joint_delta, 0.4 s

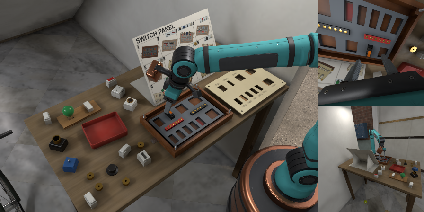R joints -13 -1 104 -4 67 18, 669 131 933, 18 -2 -98, 7 100 -1, 59. Base. Camera 459 853 1710, 23 -65 -72, -94 -35 2

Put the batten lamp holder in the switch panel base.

R511534443536620374500 B500500500
